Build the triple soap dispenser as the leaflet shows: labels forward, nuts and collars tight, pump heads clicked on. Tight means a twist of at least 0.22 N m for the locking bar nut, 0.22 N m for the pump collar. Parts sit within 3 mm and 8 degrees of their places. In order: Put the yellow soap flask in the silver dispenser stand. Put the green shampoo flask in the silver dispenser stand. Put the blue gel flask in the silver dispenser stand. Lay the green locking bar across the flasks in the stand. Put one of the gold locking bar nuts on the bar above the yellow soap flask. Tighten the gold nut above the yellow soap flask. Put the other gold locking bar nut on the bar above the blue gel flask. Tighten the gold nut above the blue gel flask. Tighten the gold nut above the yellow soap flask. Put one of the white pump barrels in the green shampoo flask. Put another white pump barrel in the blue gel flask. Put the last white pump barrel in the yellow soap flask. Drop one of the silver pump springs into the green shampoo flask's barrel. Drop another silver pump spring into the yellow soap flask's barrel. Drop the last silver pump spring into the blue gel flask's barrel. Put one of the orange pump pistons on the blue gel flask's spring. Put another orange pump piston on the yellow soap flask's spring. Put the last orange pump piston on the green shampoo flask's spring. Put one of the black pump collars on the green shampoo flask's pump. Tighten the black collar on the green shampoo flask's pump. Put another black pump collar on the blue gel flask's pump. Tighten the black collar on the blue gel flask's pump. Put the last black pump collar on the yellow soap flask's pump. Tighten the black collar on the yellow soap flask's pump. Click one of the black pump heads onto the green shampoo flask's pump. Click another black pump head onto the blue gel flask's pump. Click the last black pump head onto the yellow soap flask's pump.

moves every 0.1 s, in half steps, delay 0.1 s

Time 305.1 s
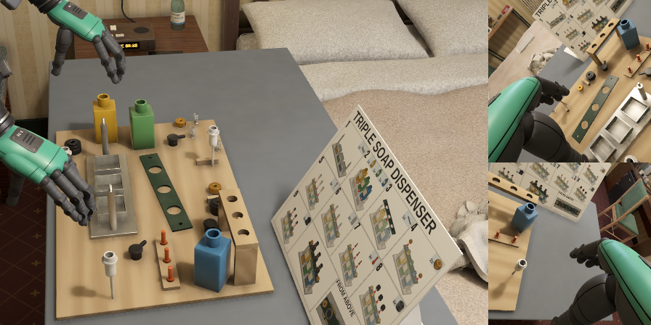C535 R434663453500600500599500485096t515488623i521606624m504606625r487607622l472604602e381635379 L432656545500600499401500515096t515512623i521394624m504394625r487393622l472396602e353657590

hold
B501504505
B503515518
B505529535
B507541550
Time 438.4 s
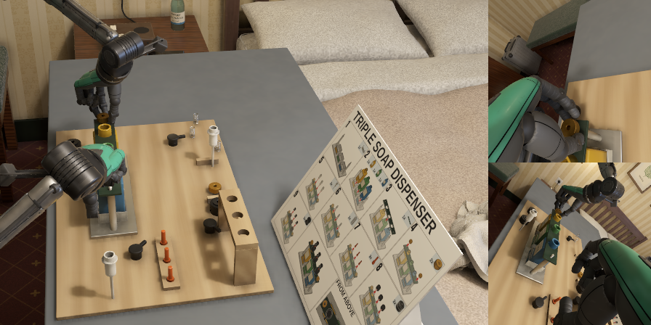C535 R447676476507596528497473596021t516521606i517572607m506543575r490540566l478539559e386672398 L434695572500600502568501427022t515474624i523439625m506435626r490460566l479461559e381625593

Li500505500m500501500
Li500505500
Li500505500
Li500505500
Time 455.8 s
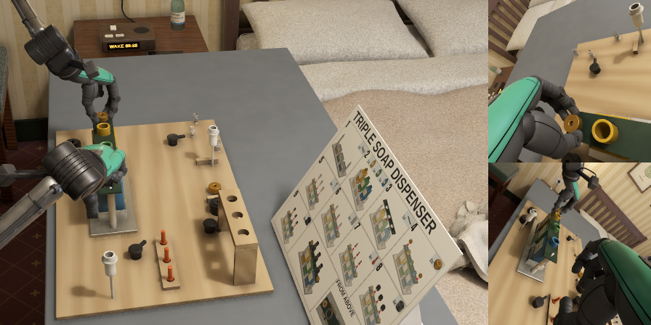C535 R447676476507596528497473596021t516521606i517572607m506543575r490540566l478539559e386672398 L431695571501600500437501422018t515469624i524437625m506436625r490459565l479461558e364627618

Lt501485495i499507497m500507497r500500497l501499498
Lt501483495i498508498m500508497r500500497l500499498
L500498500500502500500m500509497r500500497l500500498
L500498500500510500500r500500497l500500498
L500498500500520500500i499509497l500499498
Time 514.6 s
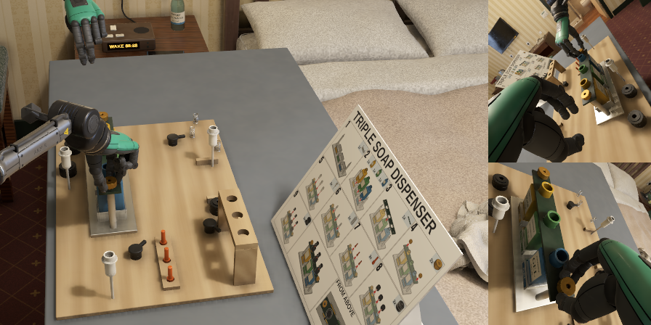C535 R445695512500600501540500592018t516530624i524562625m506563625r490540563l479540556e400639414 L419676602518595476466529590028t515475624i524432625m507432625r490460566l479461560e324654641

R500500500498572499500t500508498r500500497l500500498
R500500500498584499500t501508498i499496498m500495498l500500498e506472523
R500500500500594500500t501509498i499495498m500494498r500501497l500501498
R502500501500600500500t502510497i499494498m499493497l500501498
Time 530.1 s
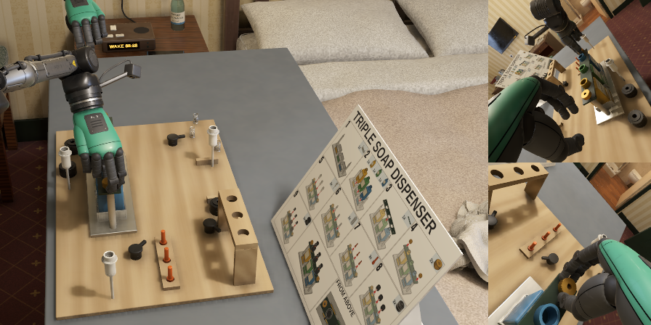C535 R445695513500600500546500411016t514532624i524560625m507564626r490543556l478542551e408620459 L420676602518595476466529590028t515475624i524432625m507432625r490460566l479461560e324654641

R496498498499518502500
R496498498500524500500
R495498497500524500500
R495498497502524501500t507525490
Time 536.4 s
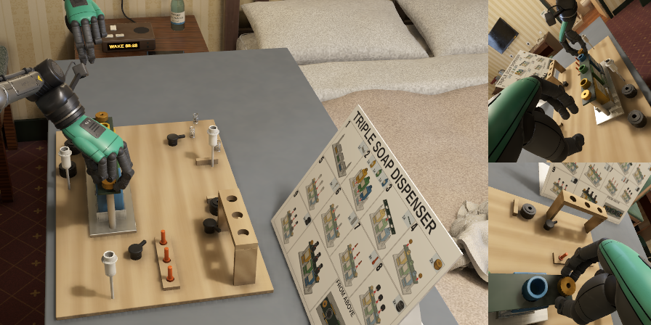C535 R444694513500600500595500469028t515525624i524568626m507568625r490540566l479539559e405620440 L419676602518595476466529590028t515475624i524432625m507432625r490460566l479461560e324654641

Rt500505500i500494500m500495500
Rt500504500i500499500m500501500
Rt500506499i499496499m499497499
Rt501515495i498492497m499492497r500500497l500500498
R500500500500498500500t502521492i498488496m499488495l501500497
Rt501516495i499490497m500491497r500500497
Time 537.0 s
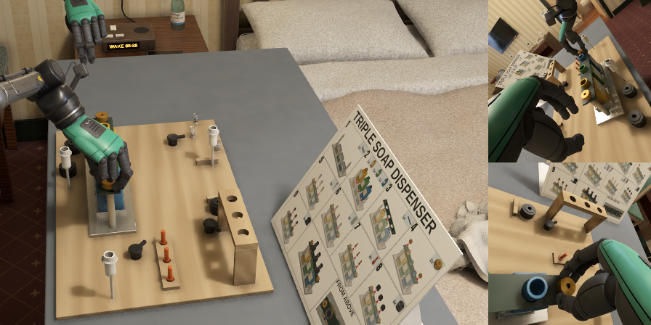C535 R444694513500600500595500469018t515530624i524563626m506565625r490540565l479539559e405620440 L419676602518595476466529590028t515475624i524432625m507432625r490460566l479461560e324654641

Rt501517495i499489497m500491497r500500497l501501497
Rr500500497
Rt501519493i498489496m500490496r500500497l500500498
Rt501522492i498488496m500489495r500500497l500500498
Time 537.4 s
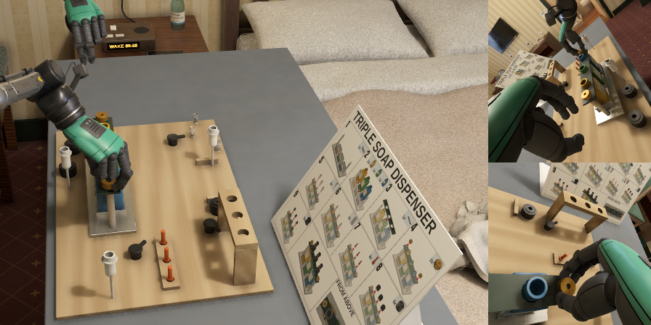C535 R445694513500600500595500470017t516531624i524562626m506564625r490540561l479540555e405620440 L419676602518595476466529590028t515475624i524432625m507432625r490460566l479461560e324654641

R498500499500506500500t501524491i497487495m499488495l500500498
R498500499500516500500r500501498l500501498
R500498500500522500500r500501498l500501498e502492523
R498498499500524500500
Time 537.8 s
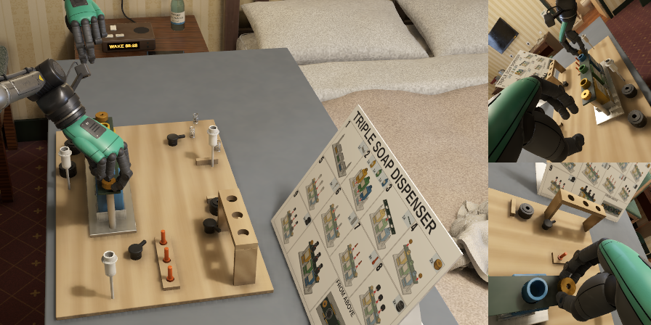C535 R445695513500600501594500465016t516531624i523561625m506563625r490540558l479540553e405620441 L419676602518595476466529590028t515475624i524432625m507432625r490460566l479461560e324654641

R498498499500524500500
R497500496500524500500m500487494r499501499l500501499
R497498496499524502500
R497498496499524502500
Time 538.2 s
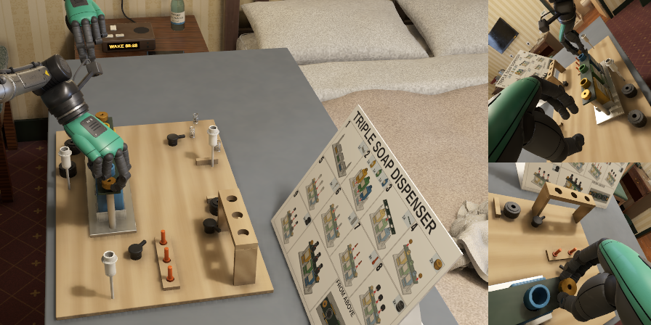C535 R445695513500600501586500450016t514532624i523560625m506564625r490541557l478541551e406619446 L419676602518595476466529590028t515475624i524432625m507432625r490460566l479461560e324654641

R497498496500524500500i499489496r500502499
R497498496500526500500
R497498496500526500500e500496522
R497498496500524500500t506523491i498491497m499485494
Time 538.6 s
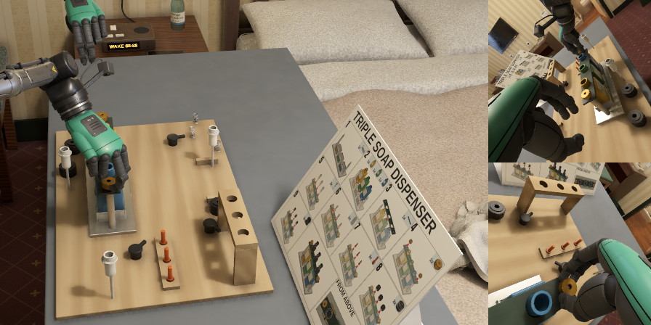C535 R445695513500600500576500435015t512532624i524559625m507565625r490543556l478542551e407619450 L420676602518595476466529590028t515475624i524432625m507432625r490460566l479461560e324654641

R497498496500524500500
R497498496499526502500t509523491m499484493
R496498495499520502500
R496498495500510500500
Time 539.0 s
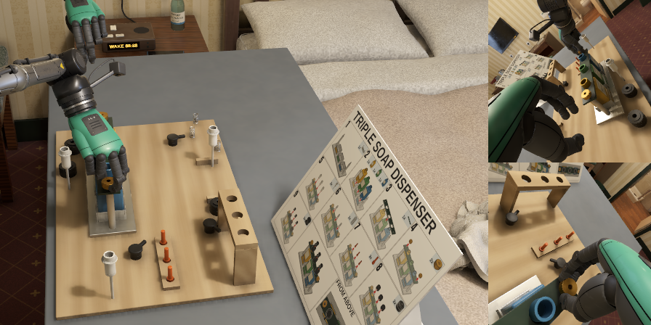C535 R445695513500600500564500423015t510532623i524558624m507566626r490543555l478542551e407619455 L420676602518595476466529590028t515475624i524432625m507432625r490460566l479461560e324654641

hold
Rt511524491m498483493
hold
R497498496500508500500
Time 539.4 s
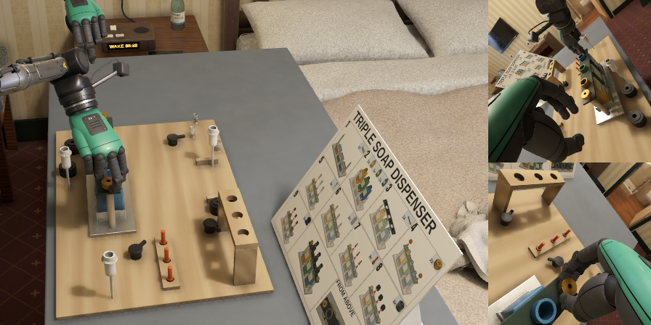C535 R445695513500600500561500421015t511532623i525558625m507566626r490543555l478542551e407620455 L420676602518595476466529590028t515475624i524432625m507432625r490460566l479461560e324654641

R497498496499516502500
R497498496499522502500
R497498496500524500500t511524491i496491497
R497498496500526500500
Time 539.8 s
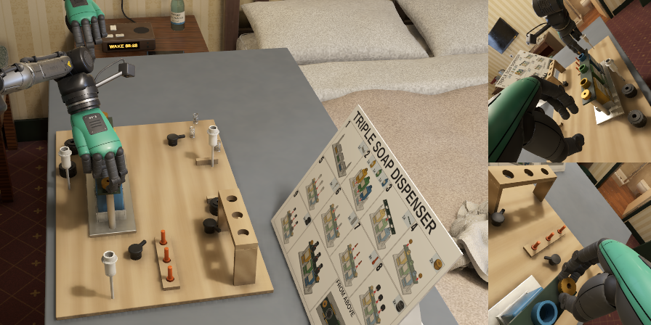C535 R445694513500600500552500415015t512532624i525559625m507565625r490543555l478542551e408620457 L419676602518595476466529590028t515475624i524432625m507432625r490460566l479461560e324654641

R497498496500526500500
R497500496500520500500t513525491i497489496
Rt503522492i498489496m499482492
R492498498499504502500t494517493m499486495
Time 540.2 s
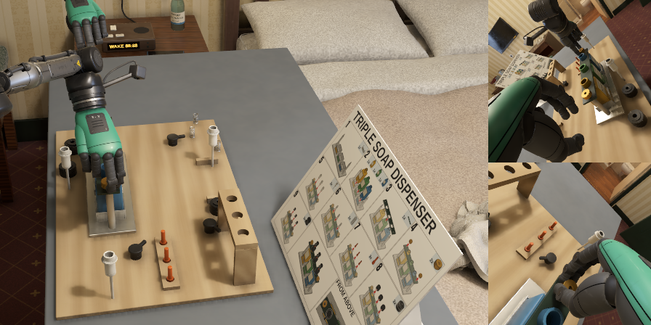C535 R446695512500600500539500408001t526543621i523555624m506563625r490543555l478542551e408621460 L420676602518595476466529590028t515475624i524432625m507432625r490460566l479461560e324654641

hold
hold
R497498501500500500500t491510496i498491497m500488495
hold
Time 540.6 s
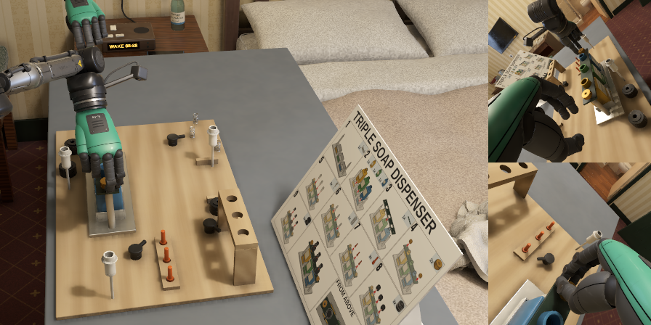C535 R446694512500600500538500407000t527548619i523556624m506560625r490543555l478542551e409621460 L420676602518595476466529590028t515475624i524432625m507432625r490460566l479461560e324654641

Ri498489496m499488495
Rt492510496m499488495
Rt495510496
Rt494504498i499493497m500491496r500499502l500499501
Rt492491503i501503500m500500499r500498506l501497503
Rt490479505i501512501m500508500r500496507l501498507
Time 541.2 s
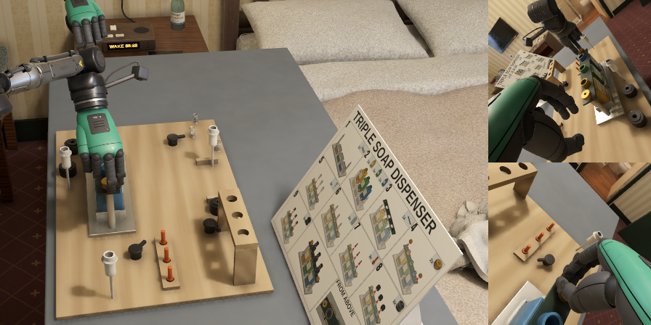C535 R446694512500600500538499407000t527548619i522556625m506559625r490543556l478542551e409622460 L420676602518595476466529590028t515475624i524432625m507432625r490460566l479461560e324654641

Rt489476505i501512501m500509500r500498507l501498507
Rt487473505m500508500
Rt485472505m500503500r500501503
Rt487485501l500500501
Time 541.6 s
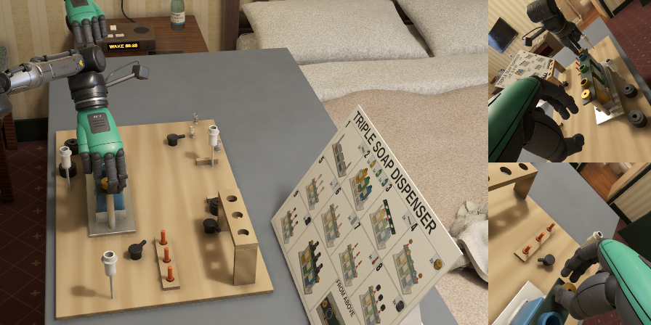C535 R446694512500600500538500407024t521529624i524568626m506568625r490540564l479539558e409622460 L420676602518595476466529590028t515475624i524432625m507432625r490460566l479461560e324654641

Rt497498500
Rt501502500
Rt504504500
Rt504504500
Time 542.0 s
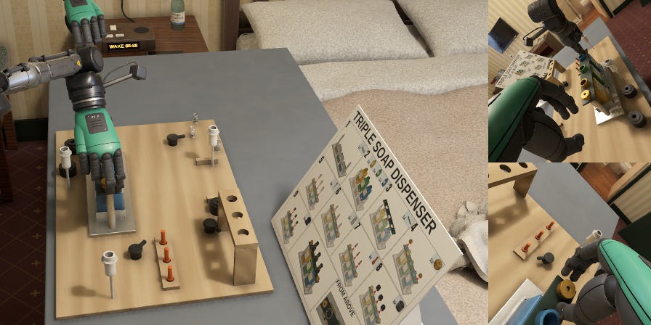C535 R445694512500600500538500408034t511520625i524568626m506569625r490540566l479539559e409622460 L419676602518595476466529590028t515475624i524432625m507432625r490460566l479461560e324654641

Rt503504500
hold
hold
hold
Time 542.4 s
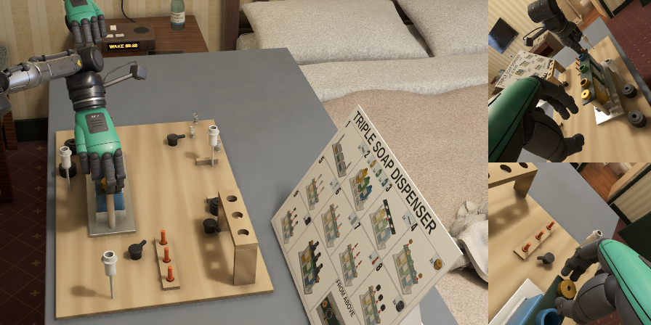C535 R445694512500600500538500408029t515525625i524568626m506569625r490540566l479539559e409622460 L419676602518595476466529590028t515475624i524432625m507432625r490460566l479461560e324654641

R497498501500496500500
R495496502500480500500
R492492503500462500500
R493494501500442500500
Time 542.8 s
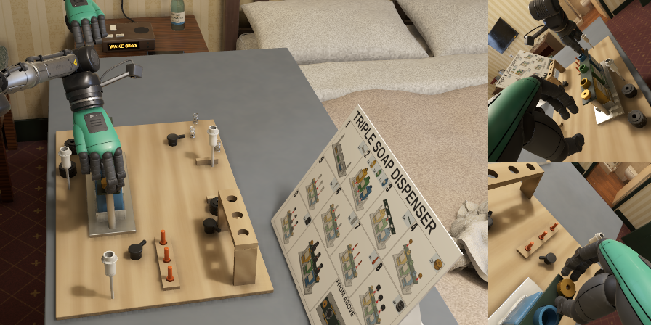C535 R445694512500600500547500412028t515525625i524568626m506569625r490540566l479539559e408621459 L419676602518595476466529590028t515475624i524432625m507432625r490460566l479461560e324654641

R495498502502428501500e487490446
R497504501502434501500
R497508501500450500500
R497506501500472500500
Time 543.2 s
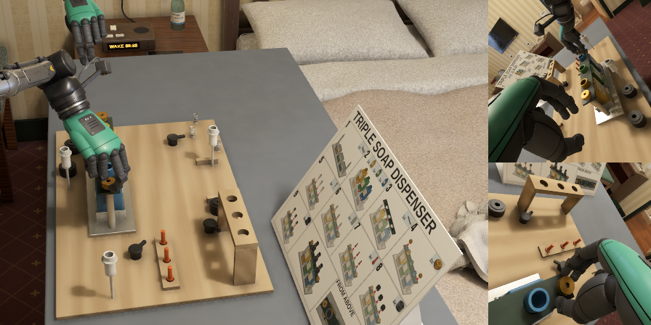C535 R444694513499600500581501442028t515525625i524568626m506569625r490540566l479539559e406620449 L419676602518595476466529590028t515475624i524432625m507432625r490460566l479461560e324654641

hold
hold
R501498498501500498500
R504498497t500503500i500496500
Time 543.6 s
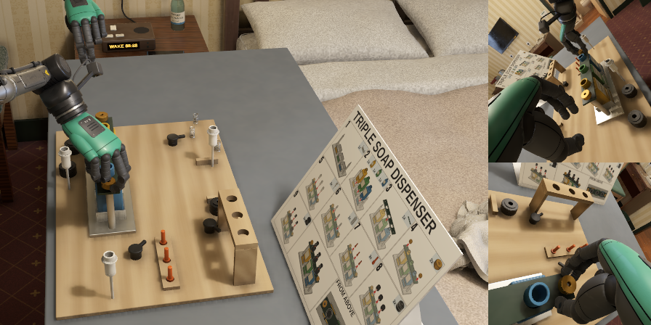C535 R444695513499600500586501449029t515525625i524568626m506569625r490540566l479539559e406620446 L419676602518595476466529590028t515475624i524432625m507432625r490460566l479461560e324654641

Rt500505500i500494500
Rt500505500i500494500
Rt500505500i500494500m500501500
Rt500505500i500499500
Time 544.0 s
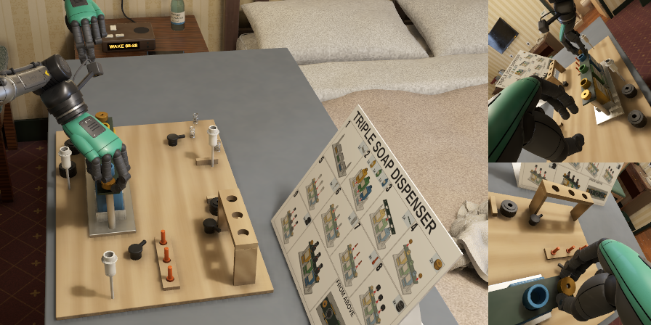C535 R444695513500600500586500449022t515530625i524564626m506569625r490540566l479539559e406620446 L419676602518595476466529590028t515475624i524432625m507432625r490460566l479461560e324654641

Rt500505499i499496499m500498500
Rt501512496i499492497m500494498r500500498l500501498
Rt502519493i498488496m500491497r500500497l501500497
Rt502520493i498488496m500492497r500500497l501500497
Ri498487496r500500497l501501497
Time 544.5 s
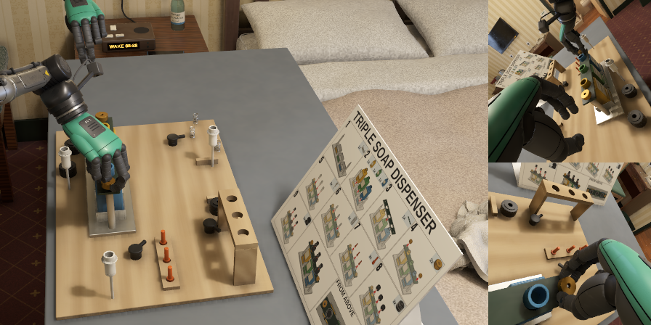C535 R444695513500600500586500449017t515532624i524562626m506566624r490540564l479539558e406620446 L419676602518595476466529590028t515475624i524432625m507432625r490460566l479461560e324654641

Rr500500497l501500498
Rr500500497l500500498
Rr500500497l500500498
R500498500500508500500
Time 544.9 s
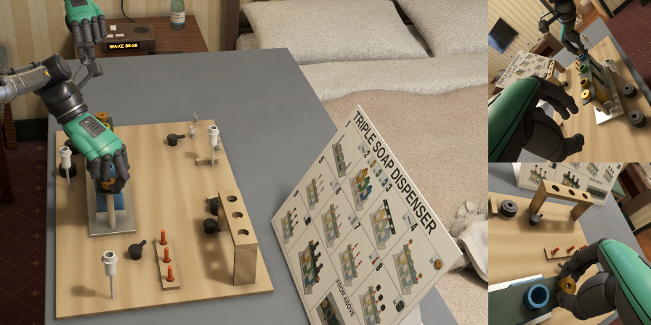C535 R444695513500600500586500449016t515532624i525561626m506565624r490540560l479539555e406620446 L419676602518595476466529590028t515475624i524432625m507432625r490460566l479461560e324654641

R500498500500518500500r500501497l500501498
R500498500500524500500
R499498497500524500500
R499498497500524500500t504520493i497489496m499492498r499501499l500501499
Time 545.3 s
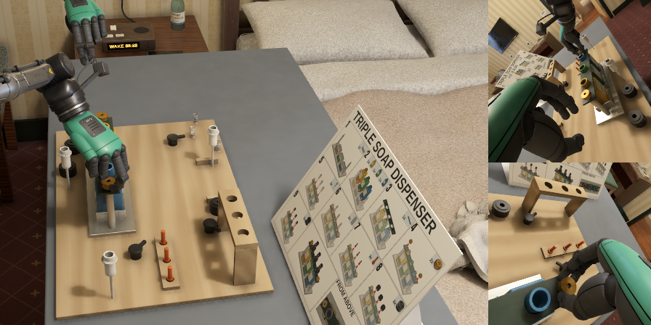C535 R444695513500600500580500440016t514532624i525561626m507566624r490541557l479540552e407620449 L419676602518595476466529590028t515475624i524432625m507432625r490460566l479461560e324654641

R499498497498524499500t506523492i497488496m499491497e502496523
R499498497500524500500t507525490i497487495m499489496r499501499l500501499
R499498497500524500500t508528488i497486494m500488495r500502499
R499498497500524500500
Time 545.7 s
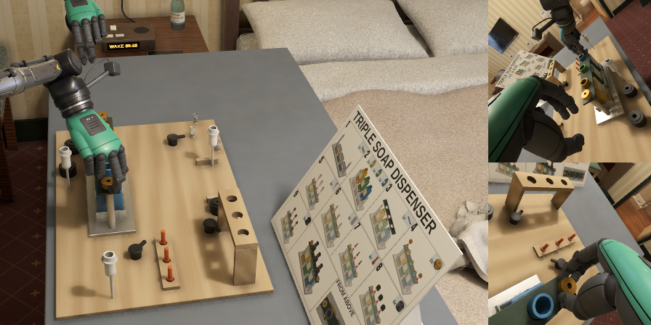C535 R445695513500600500569500427015t512533624i525560626m506566625r490542556l478541551e407620453 L419676602518595476466529590028t515475624i524432625m507432625r490460566l479461560e324654641

R499498497500524500500i496486494m500488495
R499498497500524500500t510527488
R498498495499524502500
R498498495499526502500
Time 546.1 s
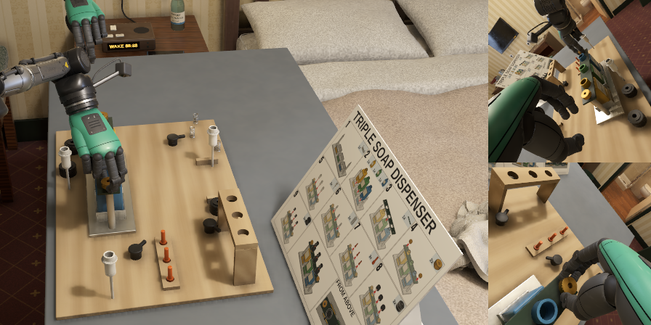C535 R445695513501600500555500417014t510534623i525559625m506566625r490543556l478542551e408621456 L420676602518595476466529590028t515475624i524432625m507432625r490460566l479461560e324654641

R498498495500524500500t513527489m499487495e501500516
R496498495500516500500
Rt515527489
hold
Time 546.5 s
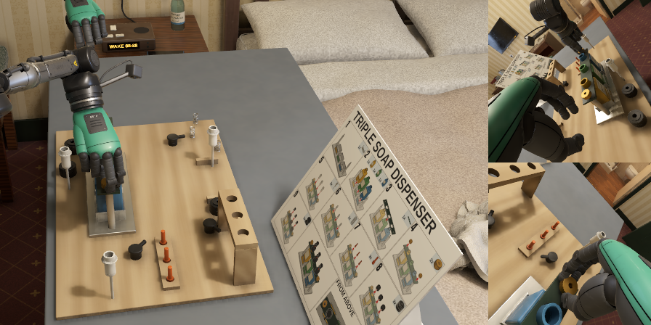C535 R445695513500600500543500410014t509534623i524559625m506567625r490543556l478542551e409621459 L420676602518595476466529590028t515475624i524432625m507432625r490460566l479461560e324654641

Rt516528488
R498498499500500500500
Rt517528488i496486495
R497498496
Rt495518492i498488496
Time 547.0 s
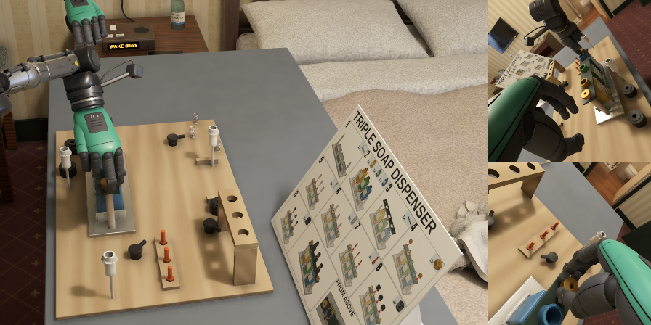C535 R445695513500600500543500410005t524542621i523557624m505566625r490543556l478542551e409622460 L420676602518595476466529590028t515475624i524432625m507432625r490460566l479461560e324654641

Rm501489496
hold
Rt492510496i498487495m500489496
Rt494507497i498489496m500490496r500500501l500500501
Rt493495501i499498498m500496498r500500503l501499503
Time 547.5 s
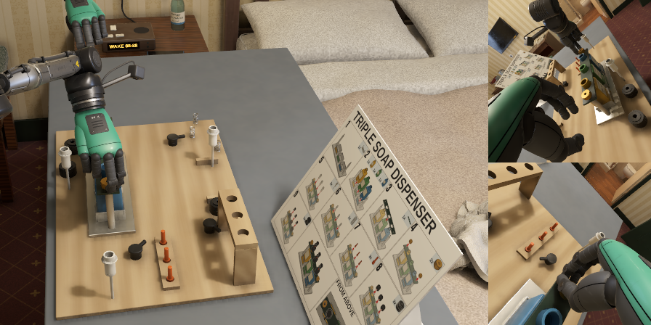C535 R446695512500600500542500409000t528551618i523557625m506562624r490543556l478542551e409622459 L420676602518595476466529590028t515475624i524432625m507432625r490460566l479461560e324654640

Rt491479505i500508501m500503500r500498505l501498507
Rt490473506i500512501m500506501r500498506l500498505
Rt488470506m500506501
Rt487473505l500500502
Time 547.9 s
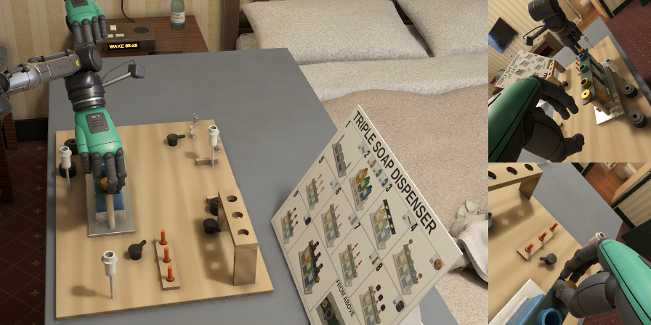C535 R445694513500600500542500409018t523534622i523566626m506567625r490541562l478539557e409621459 L420676602518595476466529590028t515475624i524432625m507432625r490460566l479461560e324654641

Rt492491501m500501500r500500502
Rt495494501r500500502l501500502
Rt498497501r500500502
Rt500499501i500499499
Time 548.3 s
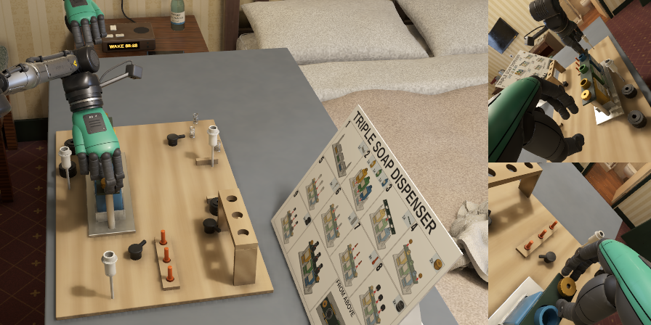C535 R445695513500600500542500409032t512522624i523569626m506569625r490541564l479539559e409621459 L419676602518595476466529590028t515475624i524432625m507432625r490460566l479461560e324654641

Rt501500501r500499501
Rt502500501r500499501
Rt503500501
R500496500t503498500i501501500
R498486499t503498500
R498474504500496500500t503498500
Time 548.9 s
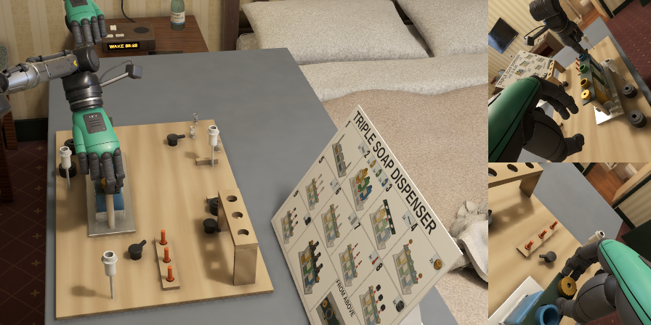C535 R445694513500600500542500409030t513524625i523569625m506569625r490540566l479539559e409621459 L419676602518595476466529590028t515475624i524432625m507432625r490460566l479461560e324654641

R495466513500486500500t502500500
R493464526500472500500t501500500
R491470540498458499500t499501499
R487478552500448500500e490486511
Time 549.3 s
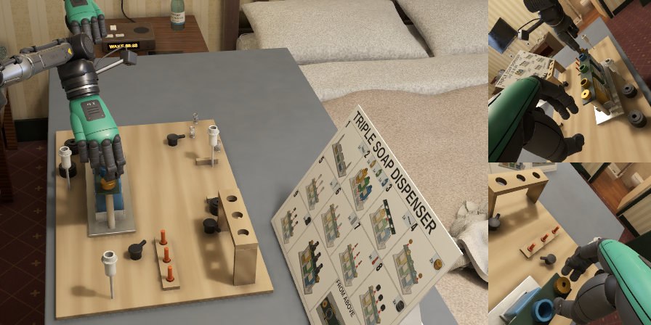C535 R444688516500600500552500414031t516523625i524569625m506569625r490540566l479539559e407619459 L419676602518595476466529590028t515475624i524432625m507432625r490460566l479461560e324654641

R485488560500440500500e492490507
R486496562500436500500e497496505
R486500562500436500500e501500503
R484500562500436500500e502502501
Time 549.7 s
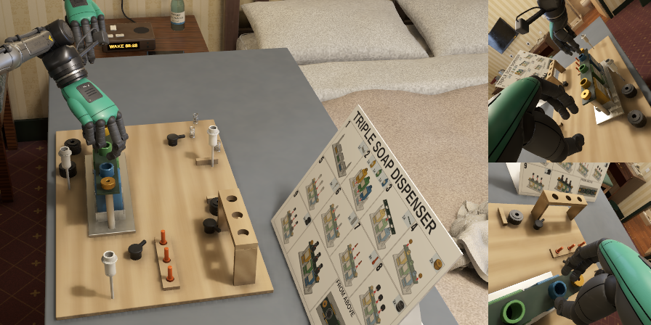C535 R441685528500600499582500443030t515524624i524569625m506569625r490540566l479539559e406617461 L419676602518595476466529590028t515475624i524432625m507432625r490460566l479461560e324654641

R483502563503434499500e504506497
R486502562503434499500e507510495
R487498561502436501500e509512496
R485500560502436501500e510514498
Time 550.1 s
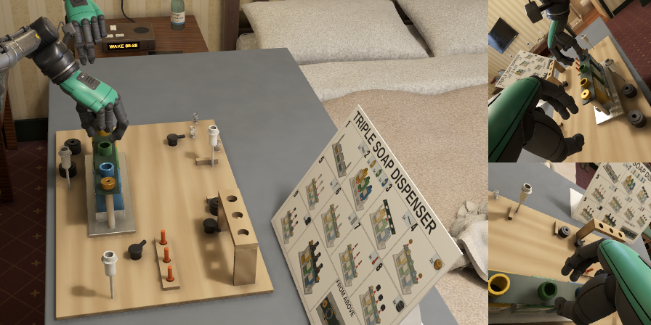C535 R438685541500600499599500488030t515524624i524569625m506569625r490540566l479539559e406618461 L419676602518595476466529590028t515475624i524432625m507432625r490460566l479461560e324654641

R486500562502436501500e512518499
R486500562502436501500e515522501
R486500562502434501500e517526502
R487502561503436499500e517528506
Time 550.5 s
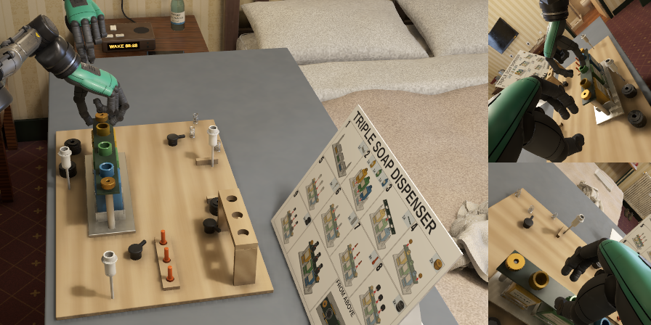C535 R435685554500600499594500534030t515524624i524569625m506569625r490540566l479539559e409622462 L419676602518595476466529590028t515475624i524432625m507432625r490460566l479461560e324654641

R486506558503438499500e519534507
R489508553502444501500e518534514
R491514543502454501500e515532514
R495516531502466501500
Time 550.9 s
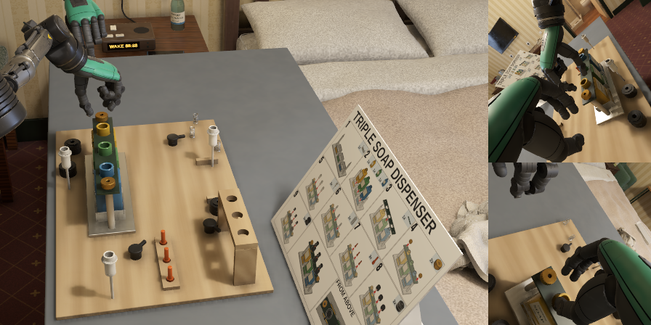C535 R432686567501600499569500572030t515524624i524569625m506569625r490540566l479539559e412628464 L419676602518595476466529590028t515475624i524432625m507432625r490460566l479461560e324654641

R497516519502480501500
R498510508502490501500
R499506502
hold
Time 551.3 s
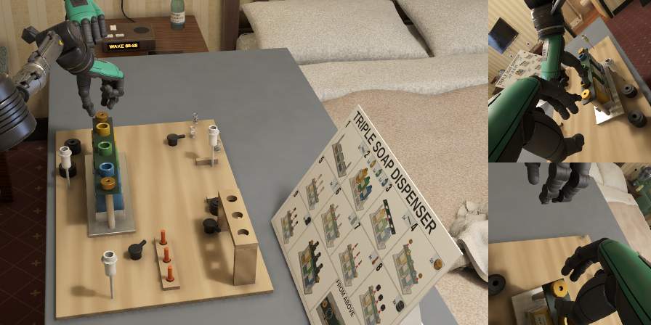C535 R431689572500600500556500583030t515524624i524569625m506569625r490540566l479539559e414633466 L419676602518595476466529590028t515475624i524432625m507432625r490460566l479461560e324654641

hold
R500504500t500501500i500499500
R500510500t500503500i499500500m500499500
R500516500t501510498i499496499m500495498r500500498l500500499
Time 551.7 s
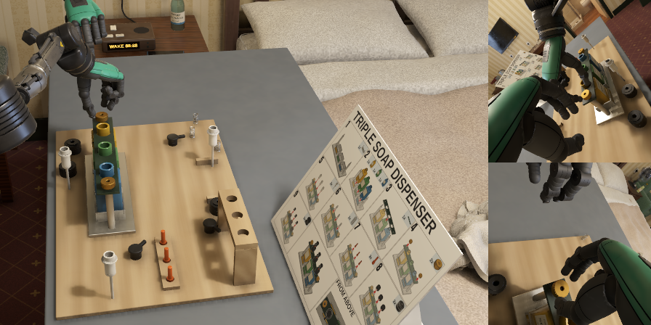C535 R431690572500600500556500583030t515524624i524569625m506569625r490540566l479539559e414633466 L419676602518595476466529590028t515475624i524432625m507432625r490460566l479461560e324654641

R501520498t500501500i499500500m500499500r499500500l500500501
R500518500t500506499i500497500m500497499r500500499l500500499
R500514500t499495501i501501501m500502501r500500501l500500501
Rt499496501m500502501
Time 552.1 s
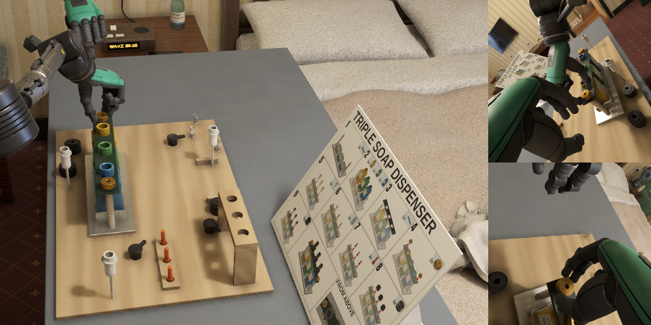C535 R431694572500600500556500583022t515529623i523567625m506566624r490540565l479539559e415634466 L419676602518595476466529590028t515475624i524432625m507432625r490460566l479461560e324654641

Rt499495501
Rt500498500i500501500
Rt500505500i500495500m500495500
hold
Ri500495500m500495500
